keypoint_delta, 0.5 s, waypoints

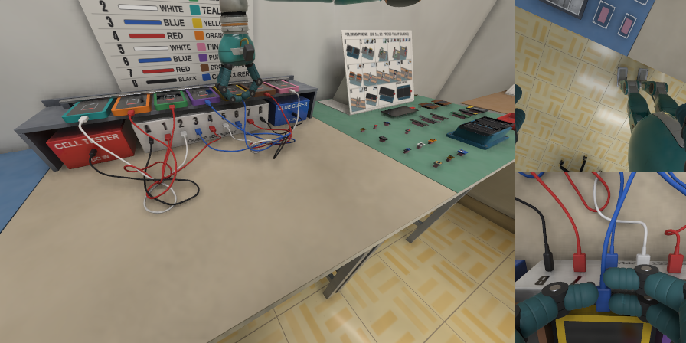R -44 148 496, 3 100 2, -88 4 -47, 5, tips 0 -10 128, 12 10 130, -12 14 130. L -401 -233 -158, 0 100 0, 70 0 72, 126, tips 0 75 145, 12 -74 147, -12 -74 147. Base. Head -46 39. Camera 258, 0 63 78, 100 0 0

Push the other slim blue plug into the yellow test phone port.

R502490497511499505490500494t500492502i500506501m500502500 L499500502500501500500501500 B500500500 E501500
